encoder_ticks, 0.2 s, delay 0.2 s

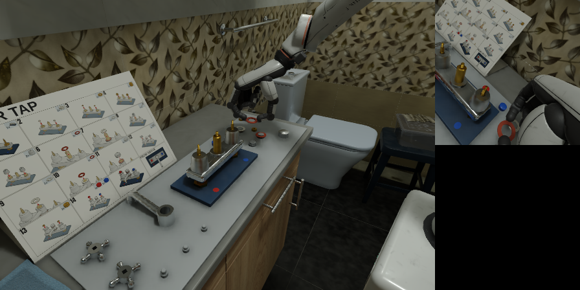R joints 21 18 109 38 51 -96, 621 -68 106, -5 12 -99, 88 47 2, 18, tips 23 36 155, 25 86 157, 9 63 93, -14 60 83, -30 58 75. Torso joints 520. Base. Camera 192 515 453, 60 -61 -52, -72 -69 -2
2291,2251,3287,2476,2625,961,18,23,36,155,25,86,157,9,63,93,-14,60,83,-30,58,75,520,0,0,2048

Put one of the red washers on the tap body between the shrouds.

2191,2192,3280,2412,2668,1035,3,24,39,154,26,84,155,9,63,93,-14,60,82,-30,58,74,520,0,0,2048
